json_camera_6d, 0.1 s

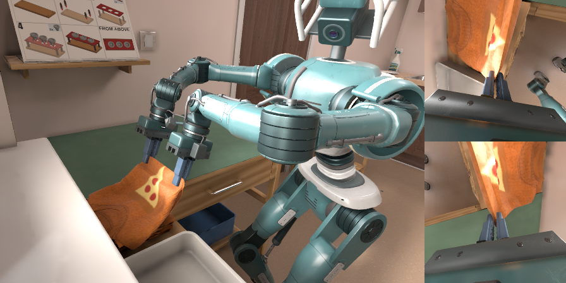R -189 51 814, -31 94 16, -68 -10 -73, 7. L -86 102 713, -31 94 14, 68 12 72, 7. Base. Camera 516, 7 -92 -39
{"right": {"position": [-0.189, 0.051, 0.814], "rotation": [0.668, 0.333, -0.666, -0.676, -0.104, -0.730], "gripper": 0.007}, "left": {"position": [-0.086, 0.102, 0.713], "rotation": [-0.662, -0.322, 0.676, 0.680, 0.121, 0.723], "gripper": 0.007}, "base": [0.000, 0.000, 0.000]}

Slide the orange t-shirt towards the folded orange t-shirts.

{"right": {"position": [-0.190, 0.039, 0.807], "rotation": [0.668, 0.329, -0.668, -0.684, -0.082, -0.725], "gripper": 0.004}, "left": {"position": [-0.086, 0.089, 0.705], "rotation": [-0.662, -0.323, 0.676, 0.688, 0.097, 0.720], "gripper": 0.006}, "base": [0.000, 0.000, 0.000]}
